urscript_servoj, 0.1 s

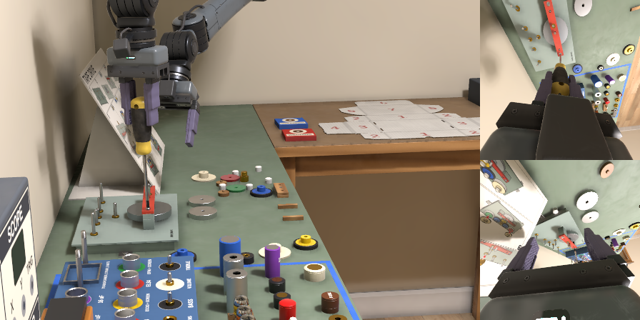R joints 5 -5 -53 68 -15 -42 -5, 303 203 127, 16 52 -84, -95 30 1, 90. L joints 67 72 -109 100 -51 -13 0, 339 448 230, -1 1 -100, -91 41 1, 31. Torso joints 716. Base. Camera 267 1793 526, -7 -96 -27, -100 8 -2
servoj([0.0786, -0.0917, -0.9318, 1.1867, -0.2623, -0.7382, -0.0950]) # right
rq_move(10) # right
servoj([1.1695, 1.2650, -1.9075, 1.7466, -0.8857, -0.2320, 0.0032]) # left
rq_move(171) # left
set_torso([0.716])
set_base([0.000, 0.000, 0.0000])

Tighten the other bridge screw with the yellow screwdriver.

servoj([0.0767, -0.0885, -0.9313, 1.1930, -0.2636, -0.7416, -0.0943]) # right
servoj([1.1749, 1.2674, -1.9408, 1.7542, -0.8368, -0.2480, -0.5068]) # left
rq_move(254) # left
